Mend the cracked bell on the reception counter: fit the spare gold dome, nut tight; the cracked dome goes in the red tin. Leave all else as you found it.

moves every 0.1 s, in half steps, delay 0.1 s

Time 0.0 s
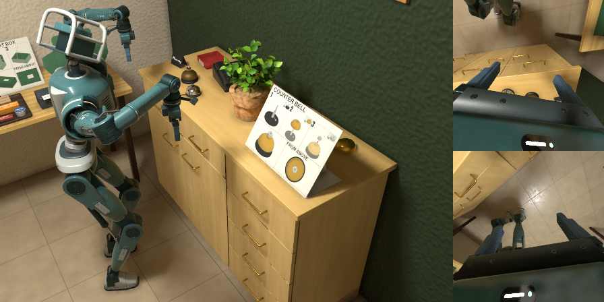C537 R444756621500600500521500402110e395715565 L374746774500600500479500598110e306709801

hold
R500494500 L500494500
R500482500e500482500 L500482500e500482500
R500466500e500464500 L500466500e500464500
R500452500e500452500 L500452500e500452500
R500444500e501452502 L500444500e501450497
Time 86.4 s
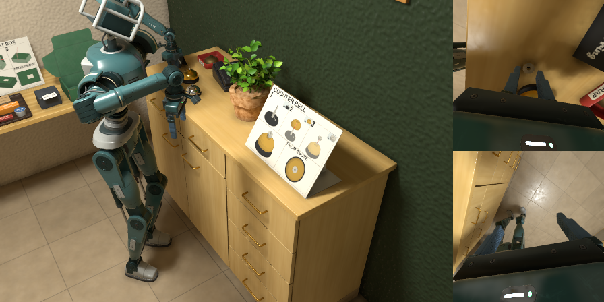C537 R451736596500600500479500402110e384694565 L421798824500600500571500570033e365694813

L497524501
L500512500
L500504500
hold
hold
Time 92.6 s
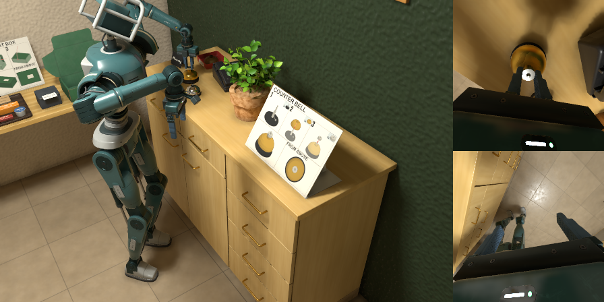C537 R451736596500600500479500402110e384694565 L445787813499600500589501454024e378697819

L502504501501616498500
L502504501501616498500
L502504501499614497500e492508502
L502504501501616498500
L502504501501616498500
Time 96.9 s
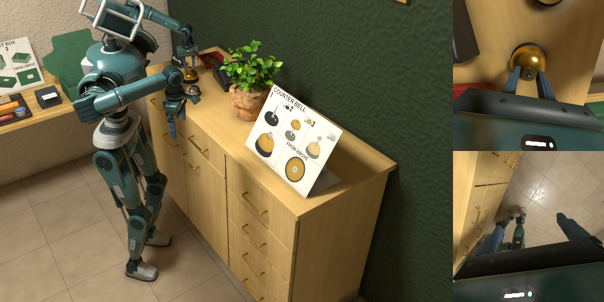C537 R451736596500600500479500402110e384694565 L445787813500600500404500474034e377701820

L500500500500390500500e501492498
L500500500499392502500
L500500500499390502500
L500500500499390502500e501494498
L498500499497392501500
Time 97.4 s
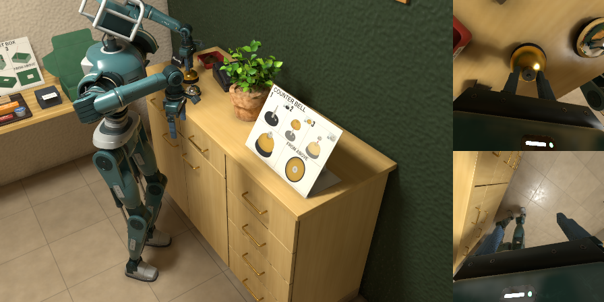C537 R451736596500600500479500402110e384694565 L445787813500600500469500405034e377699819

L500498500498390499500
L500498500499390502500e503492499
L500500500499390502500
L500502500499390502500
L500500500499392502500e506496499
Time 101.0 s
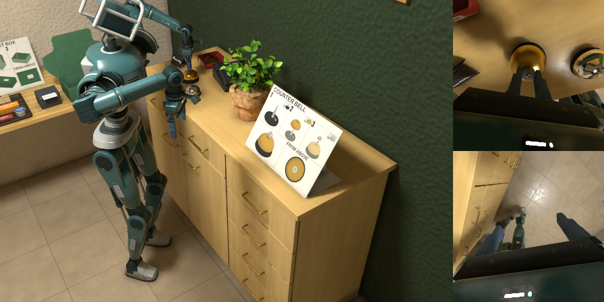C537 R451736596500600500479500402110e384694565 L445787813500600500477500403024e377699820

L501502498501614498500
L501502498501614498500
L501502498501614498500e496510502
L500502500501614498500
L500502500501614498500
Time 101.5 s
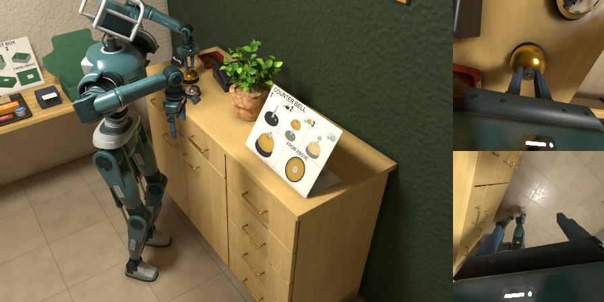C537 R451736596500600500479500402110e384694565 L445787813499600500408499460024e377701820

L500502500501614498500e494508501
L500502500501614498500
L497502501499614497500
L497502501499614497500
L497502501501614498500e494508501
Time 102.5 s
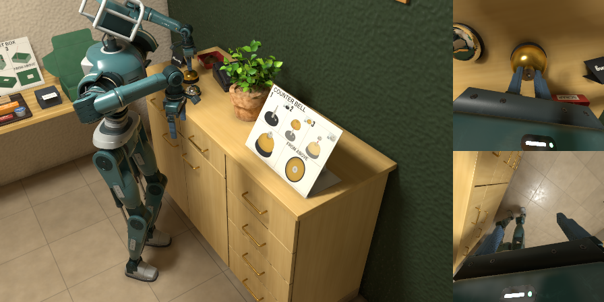C537 R451736596500600500479500402110e384694565 L445787813499600500479500598024e376704821

L499502502500498500510
hold
hold
hold
L500500500500496500500
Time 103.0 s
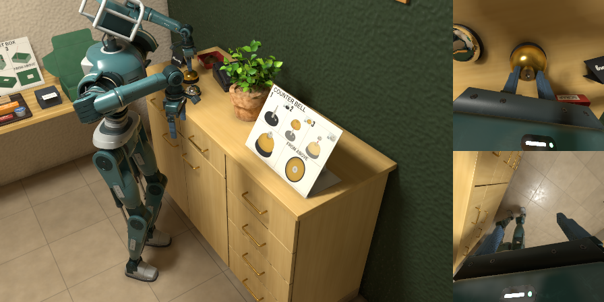C537 R451736596500600500479500402110e384694565 L445788813499600500479500598034e376703821

L500500500500464500500
L500500500498424499500
L500500500497398501500e498498499
L500500500499390502500
L500500500499390502500
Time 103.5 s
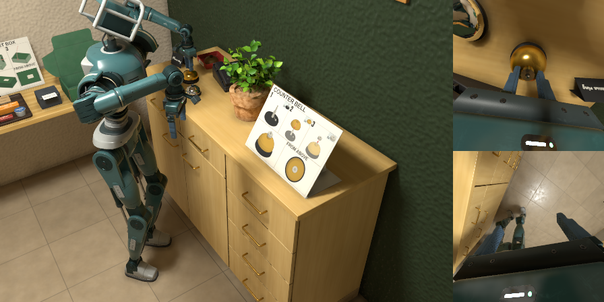C537 R451736596500600500479500402110e384694565 L445788813500600500439500579034e376703820

L500500500500390500500e498496499
L500500500500392500500
L500500500499390502500
L500500500497390501500e501496498
L500500500497390501500
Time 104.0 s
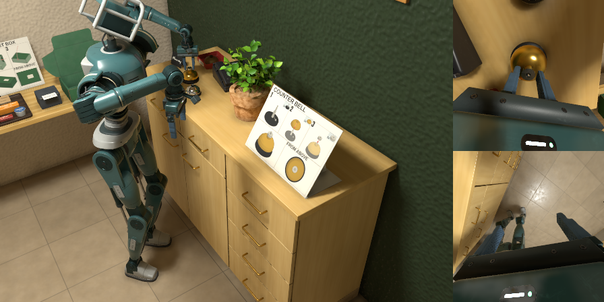C537 R451736596500600500479500402110e384694565 L445788813500600500402500483034e377701820

L500498500500392500500
L500498500499392502500e503496499
L500500500499392502500
L500500500497390501500
L500500500500390500500
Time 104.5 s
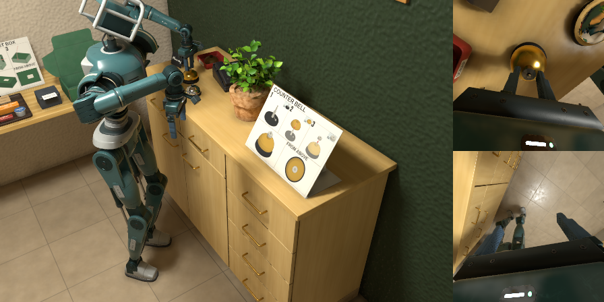C537 R451736596500600500479500402110e384694565 L445787813500600500450500413034e377700820

L500500500500390500500e501494498
L500500500499392502500
L500500500499392502500
L500500500499392502500e503494499
L500500500500390500500
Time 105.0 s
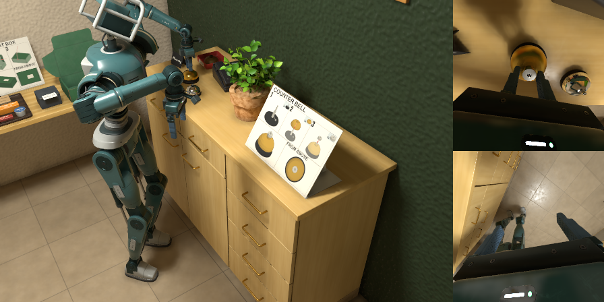C537 R451736596500600500479500402110e384694565 L445787813500600500545500411034e378698819

L500500500500390500500
L500500500499390502500e506494499
L500500500497392501500
L500500500497390501500
L500500500499392502500e506492499
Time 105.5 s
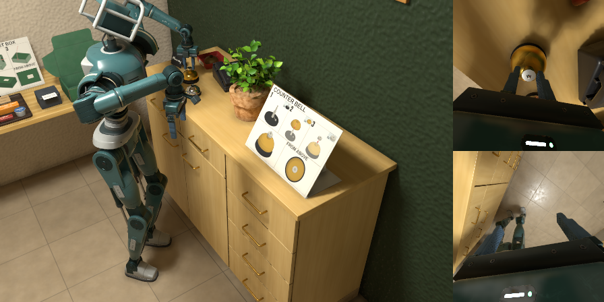C537 R451736596500600500479500402110e384694565 L445787813500600500599500488034e379696819

L500500500499390502500
L500500500499390502500
L500500500499392502500e504492498
L500500500500426500500
L500500500500468500500
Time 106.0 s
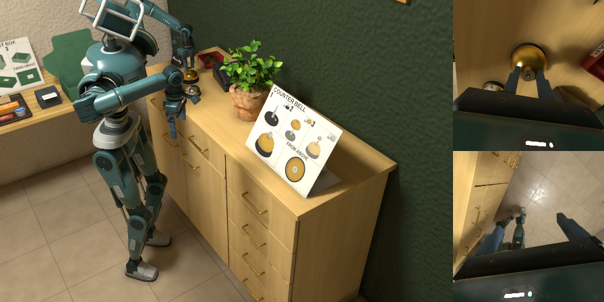C537 R451736596500600500479500402110e384694565 L445787813500600500566500575034e381693818

hold
L500500500500500500466
hold
hold
hold
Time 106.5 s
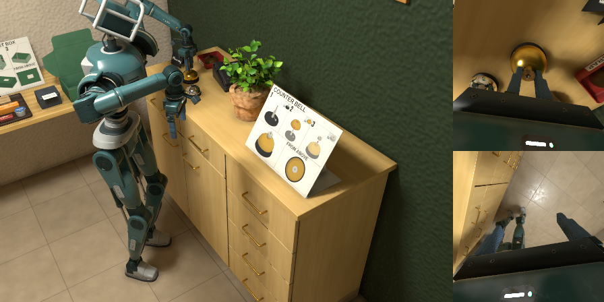C537 R451736596500600500479500402110e384694565 L445787813500600500554500584024e381693818

L500500500500504500500
L500500500500536500500
L500500500500576500500
L500500500501602498500
L500500500501610498500e491512504
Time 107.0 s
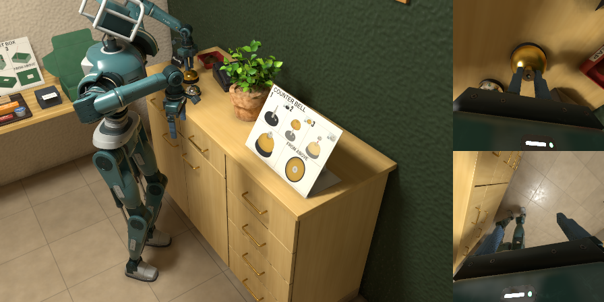C537 R451736596500600500479500402110e384694565 L445787813500600500574500567024e381694818

L500500500501610498500
L500500500501610498500
L500500500501610498500
L500500500501608498500e493512503
L499502502501608498500
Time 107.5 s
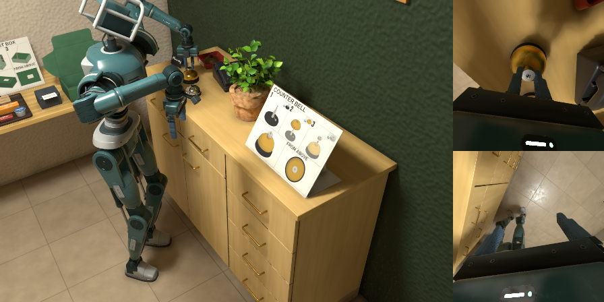C537 R451736596500600500479500402110e384694565 L445787813500600500597500476024e379696819

L499502502502610497500
L499502502502610497500
L499502502501610498500e492508502
L499502502501608498500
L499502502501610498500
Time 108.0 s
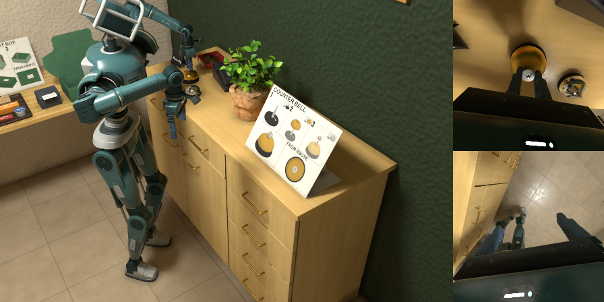C537 R451736596500600500479500402110e384694565 L445787813500600500534500406024e378698819

L499502502501610498500
L498502503501610498500e494510501
L498502503501608498500
L498502503501610498500
L499502502501608498500
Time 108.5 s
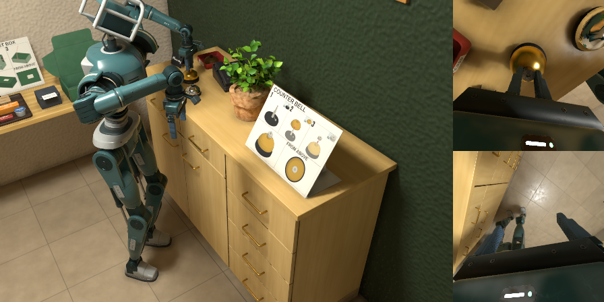C537 R451736596500600500479500402110e384694565 L445787813500600500433500426024e377700820

L499504502501608498500e496512502
L499504502501610498500
L498502503501610498500
L498502503501610498500
L498502503501610498500e497508501
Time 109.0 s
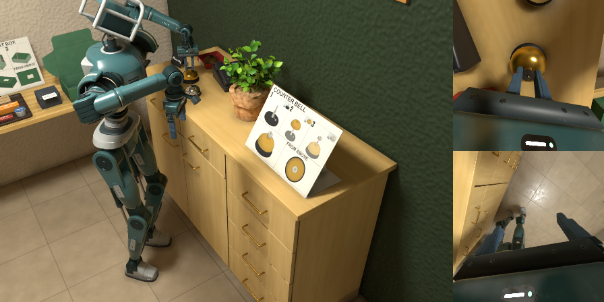C537 R451736596500600500479500402110e384694565 L445788813500600499401500515024e377702820

L499502502501610498500
L499502502501610498500
L501504503501608498500
L501504503501606498500e496508502
L499502502501574498500
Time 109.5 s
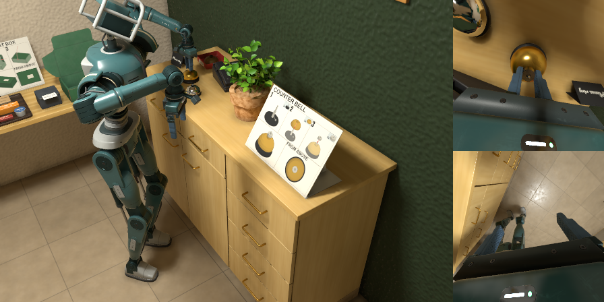C537 R451736596500600500479500402110e384694565 L445788813499600500457500590024e377703821

L499502502499532497500
hold
hold
L501502503500500500510
hold
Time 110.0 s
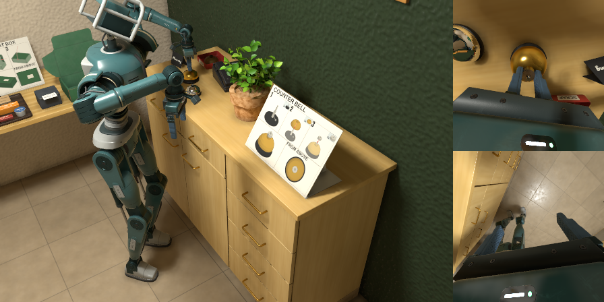C537 R451736596500600500479500402110e384694565 L445788813499600500479500598024e376704821

L500502500
hold
L501500498501496498500
L500500500500464500500
L500500500497424501500
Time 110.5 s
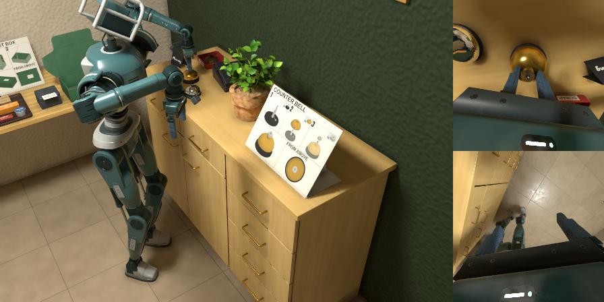C537 R451736596500600500479500402110e384694565 L445788813500600500479500598034e376704821

L500498500497398501500e498498499
L500498500500390500500
L500500500500390500500
L500500500499390502500
L503500499497392501500e500498500
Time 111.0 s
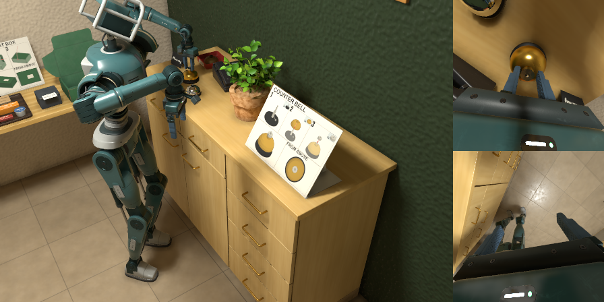C537 R451736596500600500479500402110e384694565 L445788813500600500409500541034e377702820

L502500501497392501500
L500500500499390502500
L500500500499390502500e503496499
L501500498500392500500
L500500500500390500500
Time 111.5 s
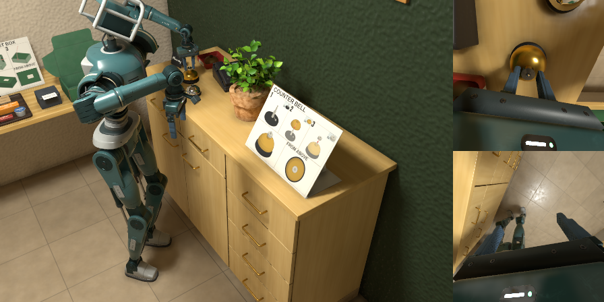C537 R451736596500600500479500402110e384694565 L445788813500600500411500455034e377701820

L500500500499390502500e503494499
L500500500497390501500
L500500500497390501500
L500500500499392502500e501494498
L500500500499390502500
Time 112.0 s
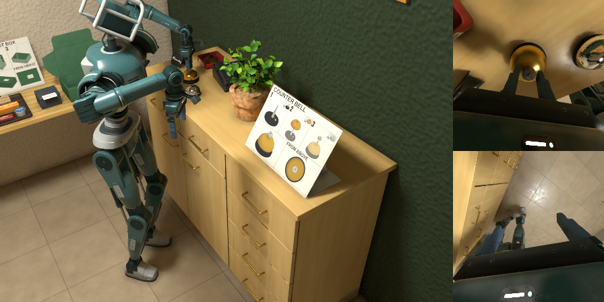C537 R451736596500600500479500402110e384694565 L445788813500600500487500401034e378699820

L500500500500390500500
L500500500500390500500e503494499
L500500500499390502500
L502500501499392502500
L500500500499390502500e506494499
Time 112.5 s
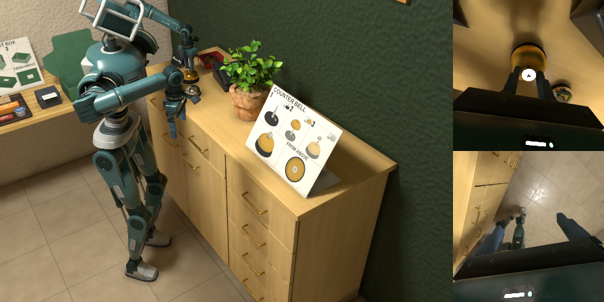C537 R451736596500600500479500402110e384694565 L445788813500600500582500442034e379697819

L500500500499390502500
L500500500497392501500
L500500500499390502500e504492498
L500500500499390502500
L500500500499390502500
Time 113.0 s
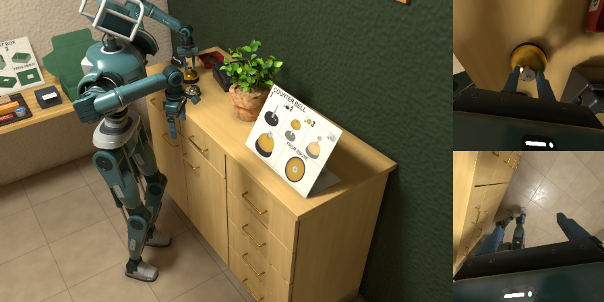C537 R451736596500600500479500402110e384694565 L445788813500600500596500527034e380695819

L500498500500394500500e504492498
L500498500500426500500
L500500500
L500502500500494500500
L500500500500500500466
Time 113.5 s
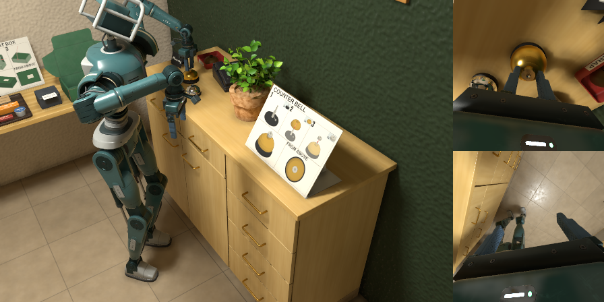C537 R451736596500600500479500402110e384694565 L445788813500600500555500584034e381694818

L500500500
hold
hold
L502500501500502500500
L502500501500536500500
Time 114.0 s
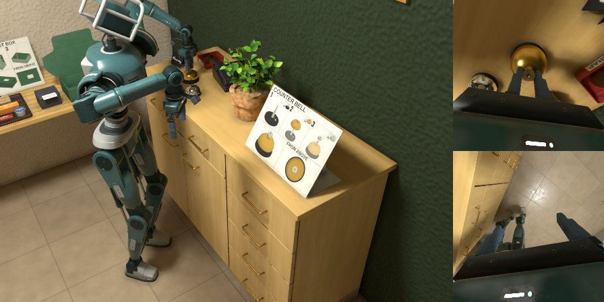C537 R451736596500600500479500402110e384694565 L445788813500600500555500584024e381694818

L502500501500578500500
L500500500501602498500
L500500500501608498500e493512503
L500502500501608498500
L500502500501610498500
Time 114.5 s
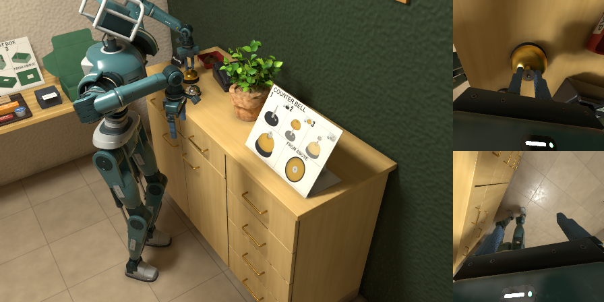C537 R451736596500600500479500402110e384694565 L445788813499600500597501525024e380696819

L500502500502610497500
L500502500502610497500e490510501
L500502500501610498500
L500502500501610498500
L500502500499610497500
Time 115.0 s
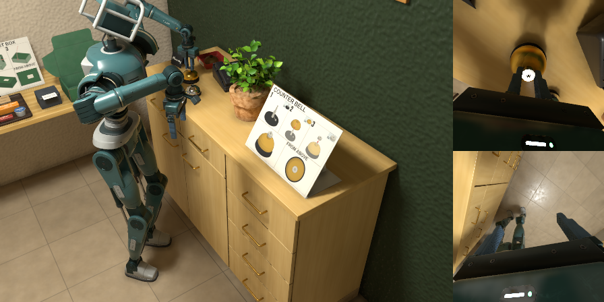C537 R451736596500600500479500402110e384694565 L445788813499600501580501440024e379698819

L499502502499610497500e492510502
L499502502501608498500
L499502502501610498500
L499502502501610498500
L499502502501610498500e492510502
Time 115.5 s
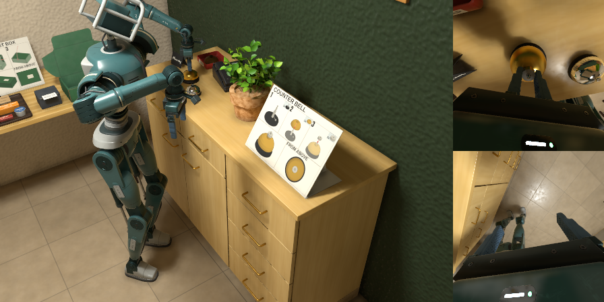C537 R451736596500600500479500402110e384694565 L445788813500600500495500400024e378699820

L499502502501610498500
L499502502501608498500
L499502502501610498500
L499502502501610498500e494508501
L499502502501608498500
